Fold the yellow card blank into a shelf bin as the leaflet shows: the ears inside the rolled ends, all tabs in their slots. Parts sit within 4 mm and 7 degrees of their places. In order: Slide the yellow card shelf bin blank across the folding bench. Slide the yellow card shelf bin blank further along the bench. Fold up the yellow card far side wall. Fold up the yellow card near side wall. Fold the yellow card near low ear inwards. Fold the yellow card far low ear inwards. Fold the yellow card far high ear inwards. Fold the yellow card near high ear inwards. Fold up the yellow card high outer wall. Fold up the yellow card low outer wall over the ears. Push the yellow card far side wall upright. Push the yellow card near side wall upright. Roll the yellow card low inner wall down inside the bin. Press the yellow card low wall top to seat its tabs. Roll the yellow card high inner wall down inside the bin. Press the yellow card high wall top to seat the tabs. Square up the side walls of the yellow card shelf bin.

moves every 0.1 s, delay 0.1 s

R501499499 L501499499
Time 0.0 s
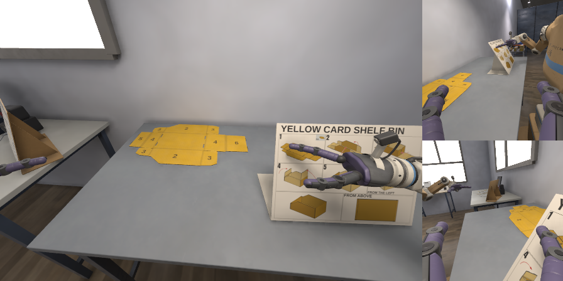C536 R553560311404507526527513595126t500426646i500574647e631583244 L408558291595507530530506405126t500575646i500426647e360565215 E492535

B500504494
B500515479
B500529461
L496500498 B501538448
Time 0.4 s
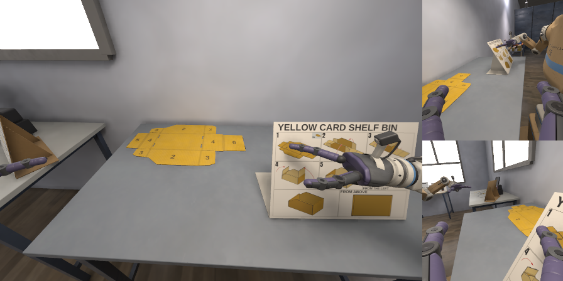C536 R552560311404507526527513595126t500426646i500574647e631582246 L408558291595507530530506405126t500575646i500426647e360565213 E492535

B501542442
B501539447
B500529460
R502499499 B500515479
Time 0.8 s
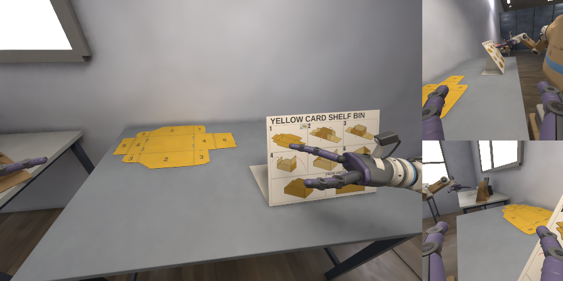C536 R553559311404507527527513595126t500426646i500574647e633582246 L408558291595507530530506405126t500575646i500426647e362565214 E492535

hold
hold
R501499499
hold
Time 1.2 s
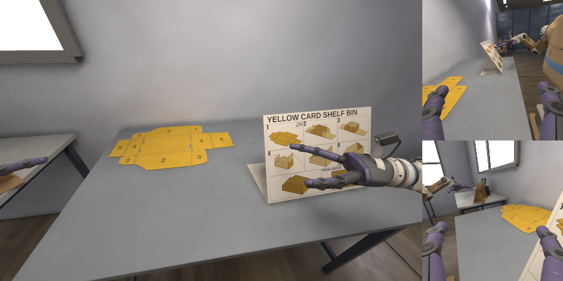C536 R553560311404507527527513595126t500426646i500574647e630583243 L409558291595507530530506405126t500575646i500426647e360565215 E492535

hold
hold
hold
E502505
E509526
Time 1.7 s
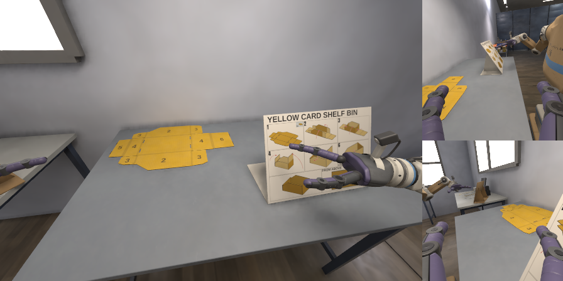C536 R553559311404507526527513595126t500426646i500574647e631583244 L408558291595507530530506405126t500575646i500426647e360565215 E492535

E519554
E527576
E528579
E521561
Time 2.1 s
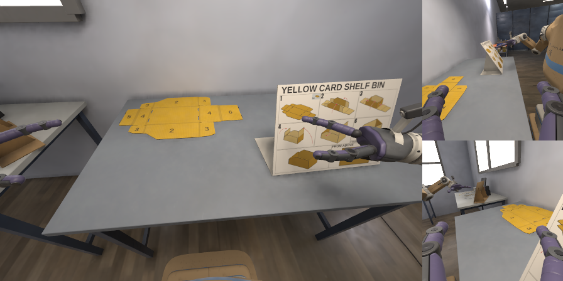C548 R559555308406507534534513593126t500426646i500574647e632578236 L413553299597507523523506403126t500575646i500426647e360560228 E497547

hold
hold
hold
hold
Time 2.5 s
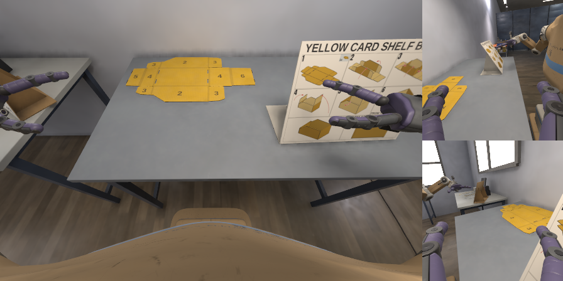C557 R563551307408507539540513591126t500426646i500574647e632574231 L418550306598507517517506402126t500575646i500426647e360557238 E500557

hold
hold
L501513516504496496500
L503528534508493493500
L509537541509492493500
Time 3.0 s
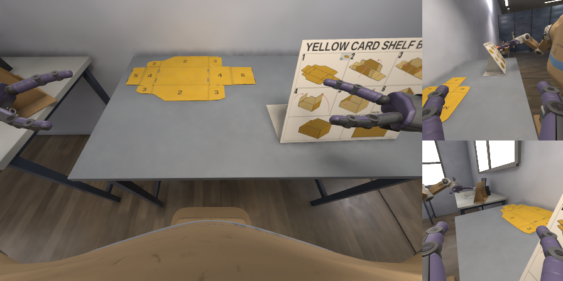C558 R563551307408507539540513591126t500426646i500574647e632574231 L418554311598503521520508402126t500575646i500426647e360558239 E500557

L515537539508493496500
L522536535507494499500
L528537532506495501500
L533535527506497503500
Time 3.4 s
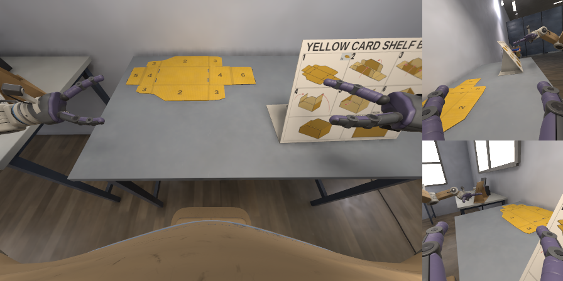C558 R563551307408507539540513591126t500426646i500574647e632574230 L425569327596495528529518406126t500575646i500426647e365567247 E500557

L537534524506498505500
L540533522506500507500
L543533518507501509500
L544532515507503511500
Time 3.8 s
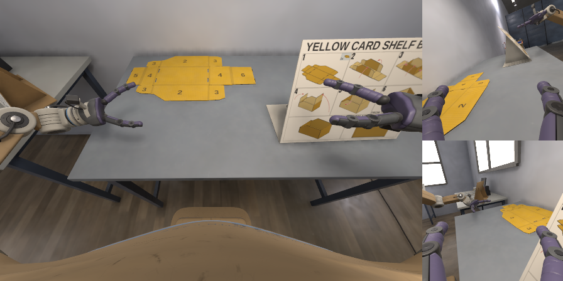C558 R563551307408507539540513591126t500426646i500574647e632574230 L440584337596499529528528408126t500575646i500426647e373574258 E500557

L544531512508504512500
L542529510509505514500
L540529507509506516500
L535527505510506516500
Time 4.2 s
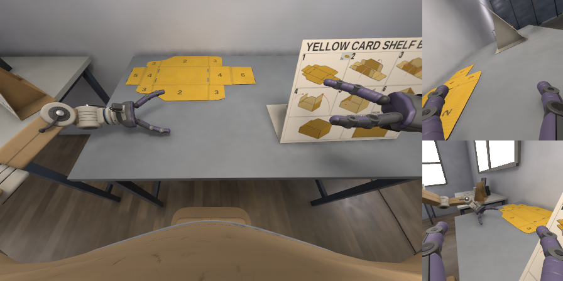C558 R563551307408507539540513591126t500426646i500574647e632574230 L458598342597513523515543411126t500575646i500426647e382576269 E500557

L530527504510506517500
L526537505511506518500t500507498
L499500502500499499500t500513496i500501500
Lt500516495
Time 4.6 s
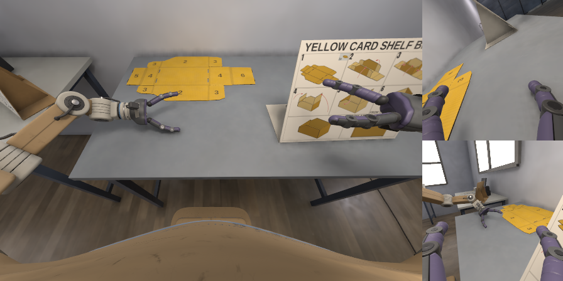C557 R563552308408507539540513591126t500426646i500574647e632574232 L466600344596522516504546412120t500563650i500426647e387573279 E500557

Lt500517494
Lt500512495
hold
L499502497t500512494
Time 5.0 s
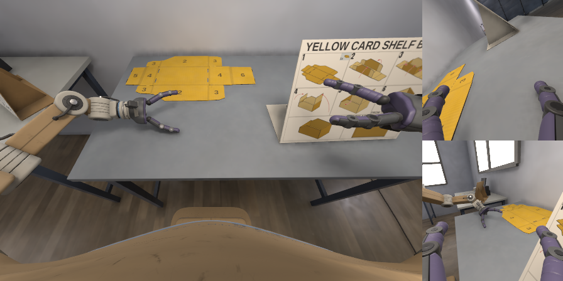C558 R563551307408507539540513591126t500426646i500574647e632574230 L466598344596521517505547412126t500571648i500427647e387573277 E500557

L499501498t500513494
L498500498t500513494
L498499498t500513494
hold
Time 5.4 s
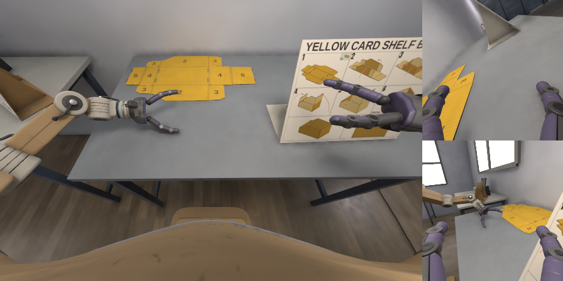C558 R563551307408507539540513591126t500426646i500574647e631574230 L466598344596520517505548412126t500574646i500427647e386573277 E500557

L498499498
L499499498t500509496
L499498498t500507497
L499498498
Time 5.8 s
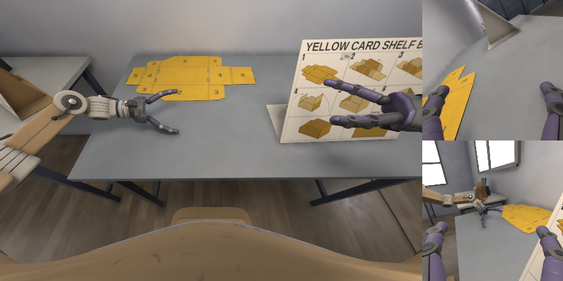C558 R563551307408507539540513591126t500426646i500574647e632574230 L466597344596521517505548413126t500578644i500427647e386573277 E500557

L498496499502501501500t500504499i500499500
L497488502506503506500
L496480505510505512500t500501500
L496476508511506514500t500496502
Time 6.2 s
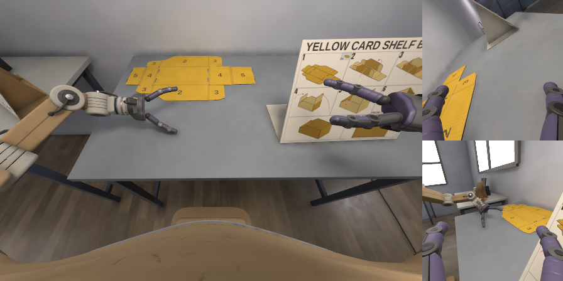C558 R563551307408507539540513591126t500426646i500574647e632574230 L465595345595525516500553415126t500583643i500426647e386571278 E500557

L496477510511506515500t500493503
L495480512511506515500t500494503
L495481514512506515500
L494483517512506515500
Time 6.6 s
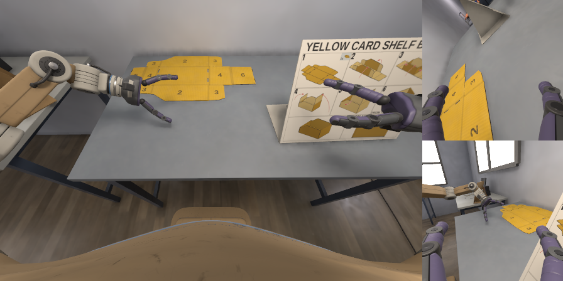C558 R563551307408507539540513591126t500426646i500574647e632574230 L463587350589543514480564426126t500576646i500426647e387558286 E500557

L494485518511506515500t500499500
L494488518511506514500
L494491519511506514500
L493494520512506515500
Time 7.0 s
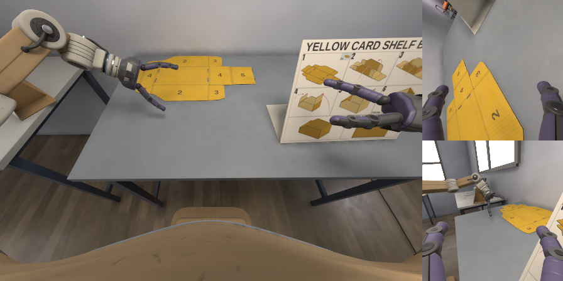C558 R563551307408507539540513591126t500426646i500574647e631574230 L461582358580558514460569440126t500575646i500426647e393544293 E500557

L493495519511506515500
L494497519511505515500
L494499520512505515500
L494501520512506515500
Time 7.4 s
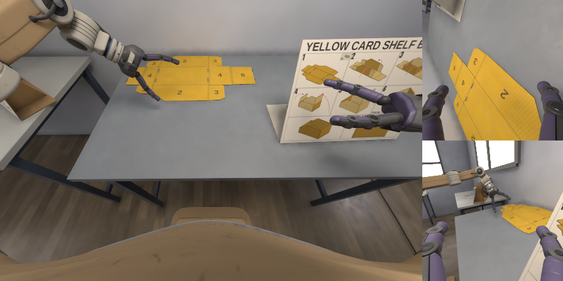C558 R563551307408507539540513591126t500426646i500574647e631574230 L458581367568571518441567455126t500575646i500426647e404532299 E500557

L494502519512506515500
L494503519512505515500
L494505519511505515500
L494506519511505514500
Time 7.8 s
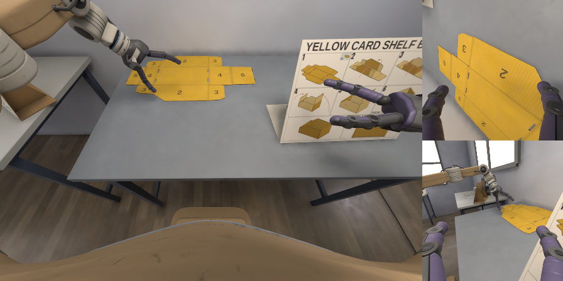C558 R563551307408507539540513591126t500426646i500574647e631574230 L455583376553581526424559472126t500575646i500426647e415525302 E500557

L495507518512506515500
L495509517512506515500
L496509517512506514500
L496510517512505514500
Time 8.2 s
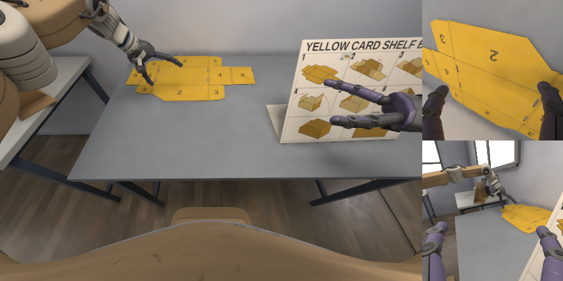C558 R563551307408507539540513591126t500426646i500574647e631574230 L453587385538585535411545488126t500575646i500426647e425525303 E500557

L496511516512505514500
L496512515512505515500
L497513515512506515500
L498513515512506514500
